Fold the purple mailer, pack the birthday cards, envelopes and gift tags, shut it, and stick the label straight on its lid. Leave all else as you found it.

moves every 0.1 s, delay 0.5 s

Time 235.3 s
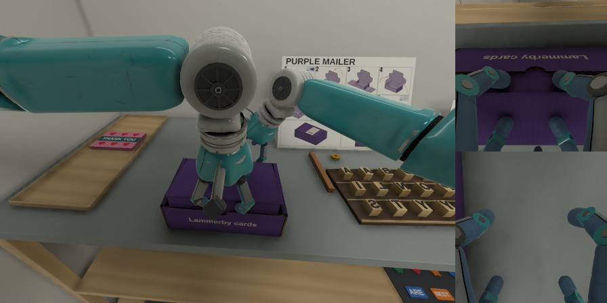C535 R512571354461586533574508567094t500446623i554500623m500553623r447500623e568522273 L499564304501599512423508437059t500536622i536500622m500464622r463500622e427508291 E503535

Lm500501500r495500500
R500498499500500501500 Lm500503500
Lr497500500
Lm500503500r499500500
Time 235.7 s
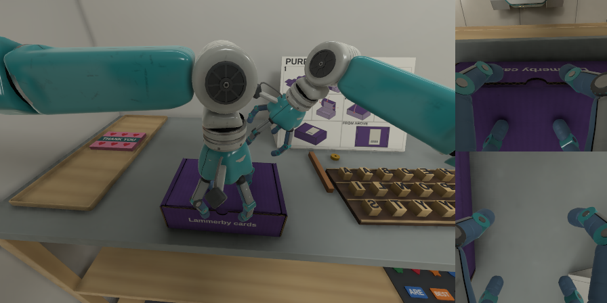C535 R525560351459585534574509566094t500446623i554500623m500553623r446500623e581525271 L499566303500600500423500436078t500545623i544500623m500454623r456500623e428509290 E503535

R500498499 Lr500500501
R510494492 L500500499m500502500r501500500
R524488482500500501500 L500502499r502500500
R532484476500499502500 L500503498r502500500
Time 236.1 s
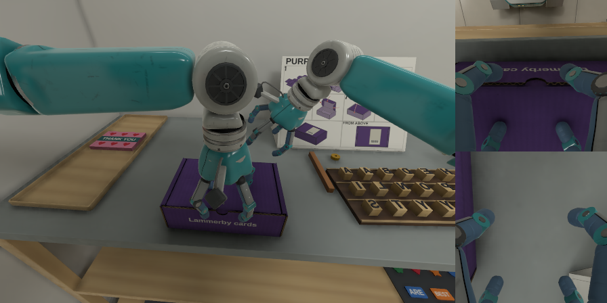C535 R525560351459585534574510566094t500446623i554500623m500553623r446500623e581525270 L499566303500600500423501436080t500545623i545500623m500452623r451500623e428509290 E503535

R534483474500499503500 L500501498r502500500
R533483474 L498491498502500500500r503500500
R532483474500500502500 L495480497506499500500t500498500i498500500m500502500r502500500
R528485478500499502500 L492478502506490499500t500496500i496500500m500504500r505500500
